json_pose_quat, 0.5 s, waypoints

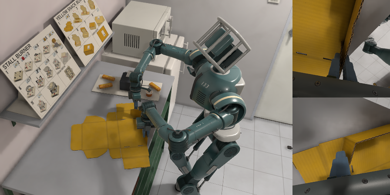R 444 -144 53, 0 27 -96, -1 96 27, 0. L 419 73 51, 1 0 -100, -100 -1 -1, 9. Base. Camera 666 1218 1308, -16 -75 -64, -99 16 5
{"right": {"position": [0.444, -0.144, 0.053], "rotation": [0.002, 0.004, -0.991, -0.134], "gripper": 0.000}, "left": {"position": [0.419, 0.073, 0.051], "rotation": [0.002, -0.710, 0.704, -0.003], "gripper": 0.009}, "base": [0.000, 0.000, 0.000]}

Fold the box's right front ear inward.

{"right": {"position": [0.434, -0.079, 0.053], "rotation": [-0.001, 0.003, -0.991, -0.134]}, "left": {"position": [0.417, 0.073, 0.049], "rotation": [-0.004, -0.704, 0.710, -0.002], "gripper": 0.004}, "base": [0.000, 0.000, 0.001]}
